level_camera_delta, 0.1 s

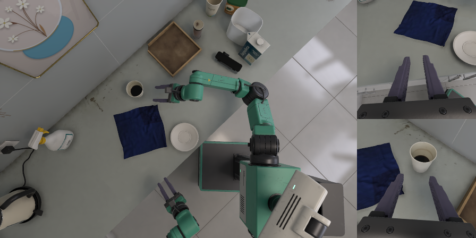R -106 1018 216, -76 64 12, 15 0 99, 52. L -70 995 -200, -48 67 56, 76 0 65, 25. Camera 1148, 0 100 9, 100 0 0

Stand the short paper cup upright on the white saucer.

R480507510500500503528 L500500500
